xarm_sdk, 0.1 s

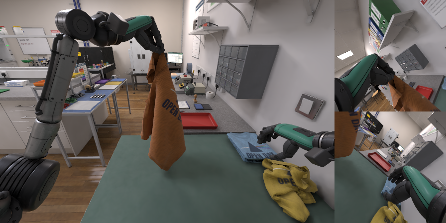R 451 -328 1119, 38 8 -92, 90 18 39, 40, tips 14 19 124, 21 74 125, 4 74 125, -12 75 121, -28 77 110. L 572 23 1408, 57 -50 -65, -48 43 -76, 0, tips 14 -44 124, 21 -50 125, 4 -51 125, -13 -47 122, -27 -49 110. Base. Head 0 24. Camera 112 0 1422, 89 0 -45, 0 -100 0
right.set_servo_cartesian([451.4, -327.7, 1118.7, 157.1, 0.0, 101.5])
right.set_gripper_position(354)
right.move_thumb(14.4, 19.3, 124.1)
right.move_index(20.9, 73.9, 125.1)
right.move_middle(3.7, 74.5, 125.4)
right.move_ring(-12.4, 75.1, 121.1)
right.move_little(-27.9, 76.8, 109.6)
left.set_servo_cartesian([572.2, 23.5, 1407.6, -130.5, 0.3, -131.6])
left.set_gripper_position(0)
left.move_thumb(14.3, -43.8, 123.6)
left.move_index(20.7, -49.7, 125.4)
left.move_middle(3.5, -51.1, 125.4)
left.move_ring(-12.9, -46.6, 121.9)
left.move_little(-27.2, -49.1, 109.6)
base.move(0.0, 0.0, 0.0)
head.move(0.0, 24.0)

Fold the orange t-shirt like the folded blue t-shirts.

right.set_servo_cartesian([459.7, -322.1, 1118.4, 156.1, -0.2, 106.0])
right.set_gripper_position(353)
right.move_thumb(14.5, 19.0, 124.1)
right.move_index(20.9, 74.0, 125.0)
right.move_middle(3.8, 74.6, 125.3)
right.move_ring(-12.4, 75.2, 121.1)
right.move_little(-27.8, 77.0, 109.6)
left.set_servo_cartesian([563.4, 16.5, 1407.2, -130.9, 0.6, -138.1])
left.move_thumb(19.4, -72.7, 108.1)
left.move_index(19.0, -32.7, 117.0)
left.move_middle(4.7, -41.4, 120.3)
left.move_ring(-12.9, -47.1, 121.6)
left.move_little(-27.1, -49.5, 109.6)
base.move(-0.1, 0.0, 0.0)
